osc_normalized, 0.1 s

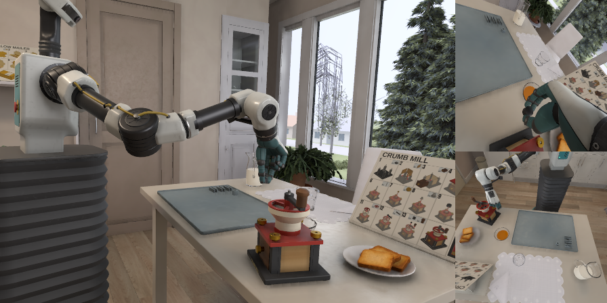R 465 -580 951, -10 -3 -99, 92 38 -11, 13, tips 15 31 124, 24 60 125, 7 58 126, -10 42 56, -22 42 51. Base. Camera -200 -1233 1143, 62 78 -12, 78 -62 3

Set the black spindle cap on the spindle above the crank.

[-0.044, -0.136, 0.043, 0.000, -0.036, -0.068, 0.99, 0.000, 0.000, 0.000, 0.000, 0.000, 0.000, 0.000, 0.000, 0.000, 0.000, 0.000, 0.000, 0.000, 0.000, 0.000, 0.000, 0.000, 0.000]
